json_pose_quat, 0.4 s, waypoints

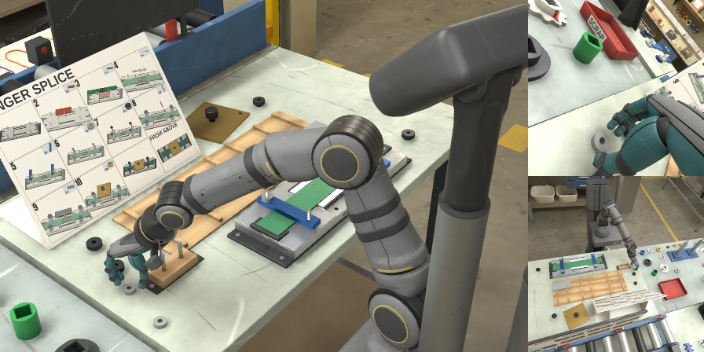R 533 161 18, 0 0 -100, 95 33 0, 33, tips 13 17 105, 20 62 106, 5 62 105. Base. Camera -304 761 953, 53 -62 -58, -77 -64 -2
{"arm": {"position": [0.533, 0.161, 0.018], "rotation": [0.000, 0.581, 0.814, -0.001], "gripper": 0.033, "thumb": [0.013, 0.017, 0.105], "index": [0.020, 0.062, 0.106], "middle": [0.005, 0.062, 0.105]}, "base": [0.000, 0.000, 0.000]}

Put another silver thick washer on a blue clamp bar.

{"arm": {"position": [0.534, 0.164, 0.005], "rotation": [0.001, 0.581, 0.814, 0.000], "gripper": 0.017, "thumb": [0.013, 0.024, 0.105], "index": [0.020, 0.050, 0.106], "middle": [0.005, 0.054, 0.105]}}
